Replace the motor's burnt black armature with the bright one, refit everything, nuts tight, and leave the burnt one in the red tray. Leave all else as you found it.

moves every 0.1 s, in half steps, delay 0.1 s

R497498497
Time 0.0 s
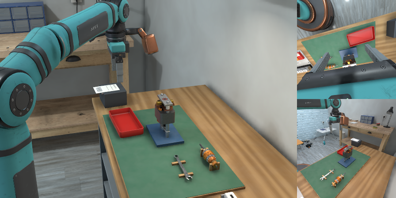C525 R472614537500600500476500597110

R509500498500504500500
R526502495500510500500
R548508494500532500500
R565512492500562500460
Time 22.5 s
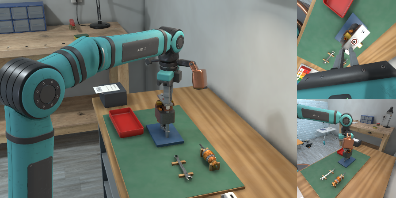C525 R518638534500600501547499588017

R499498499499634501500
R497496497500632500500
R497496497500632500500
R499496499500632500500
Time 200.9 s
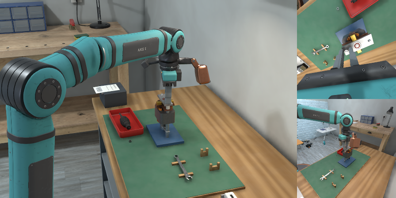C525 R518639534500600500487500599017

R499496496501366499500
R499496496501366499500
R499498499500366500500
R499498499500366500500
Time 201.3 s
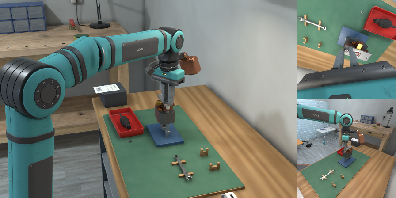C525 R518639534500600500418500557017

R499498499501366501500
R497496497501364501500
R497496497500366500500
R499496499500366500500
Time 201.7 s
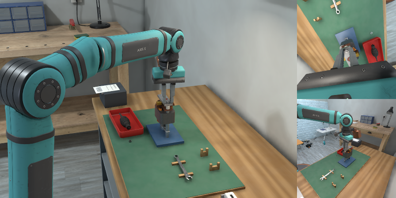C525 R518639534500600500402500478017

R500498497500366500500
R500498497500366500500
R500498497500366500500
R499496499500366500500
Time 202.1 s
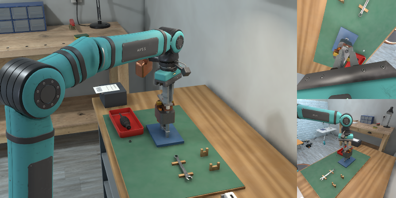C525 R518639534500600500450500413017

R499496499499394501500
R499496499499440501483
R499498499500506500500
R497498497500568500500
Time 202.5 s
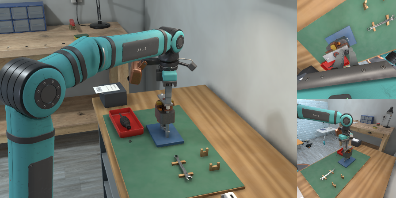C525 R518639534500600500505500400010

R497498497500612500500
R497498497500630500500
R497498497500634500500
R499498499500634500500
